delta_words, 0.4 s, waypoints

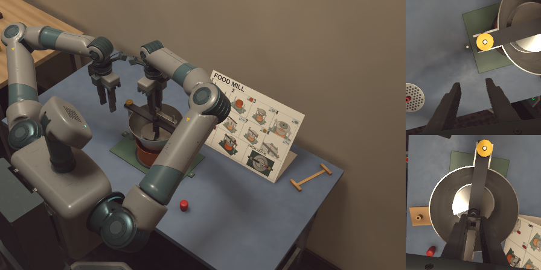R -124 1242 1303, 0 100 -1, 59 1 81, 24. L -309 1271 1350, 0 100 0, 72 0 -70, 47. Base. Camera 1498, 3 73 69, 100 -4 0

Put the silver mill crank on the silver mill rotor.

R down 12 tipaway 0 close 23 L right 0 tipaway 0 B500500500
